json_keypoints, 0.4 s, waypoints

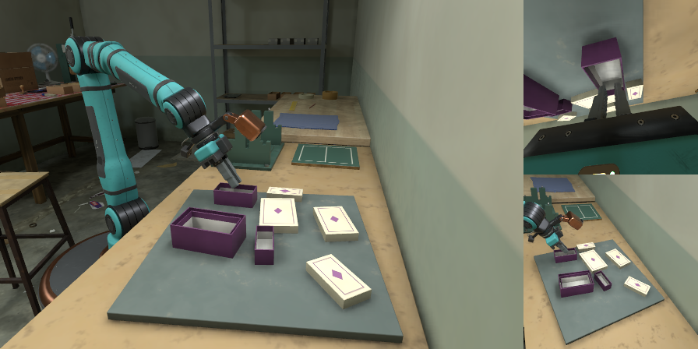R 538 -276 79, 55 -7 -83, 12 99 0, 14. Camera 699 -1070 421, -10 92 -37, 99 11 0
{"arm": {"points": [472.3, -268.0, 178.6, 536.0, -293.0, 78.5, 540.2, -259.0, 78.6]}}

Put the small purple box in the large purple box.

{"arm": {"points": [472.5, -267.4, 163.6, 535.2, -300.5, 63.5, 541.4, -250.6, 63.6]}}
